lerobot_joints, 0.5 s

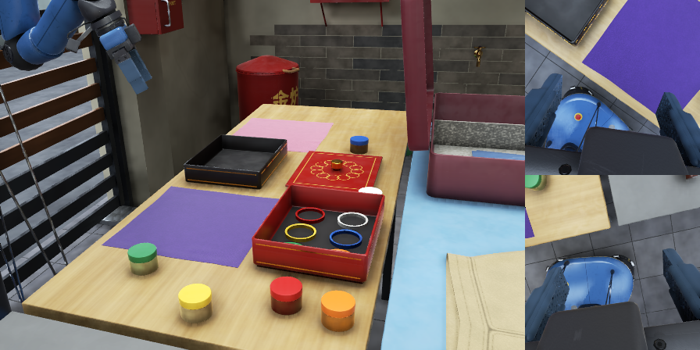R joints 2 -12 138 3 -110 -7, 382 -222 287, 30 4 -95, 10 -99 -1, 94. L joints -9 -13 137 -16 -107 36, 384 222 289, 33 22 -92, 56 -83 0, 94. Torso joints 840. Base. Camera 1128 -644 526, -43 82 -39, 89 45 -4
{"right_j1.pos": 2.2, "right_j2.pos": -11.5, "right_j3.pos": 138.0, "right_j4.pos": 2.6, "right_j5.pos": -109.5, "right_j6.pos": -6.8, "right_grip.pos": 100, "left_j1.pos": -9.2, "left_j2.pos": -12.6, "left_j3.pos": 137.4, "left_j4.pos": -16.3, "left_j5.pos": -107.1, "left_j6.pos": 36.1, "left_grip.pos": 100, "t1.pos": 839.8, "forward.pos": 0.0, "left.pos": 0.0, "turn_left.pos": 0.0}

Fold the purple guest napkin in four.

{"right_j1.pos": 2.1, "right_j2.pos": -11.6, "right_j3.pos": 138.1, "right_j4.pos": 2.5, "right_j5.pos": -109.6, "right_j6.pos": -6.7, "right_grip.pos": 100, "left_j1.pos": -9.1, "left_j2.pos": -12.7, "left_j3.pos": 137.6, "left_j4.pos": -16.2, "left_j5.pos": -107.1, "left_j6.pos": 36.1, "left_grip.pos": 100, "t1.pos": 839.8, "forward.pos": 72.2, "left.pos": 80.5, "turn_left.pos": 3.5}
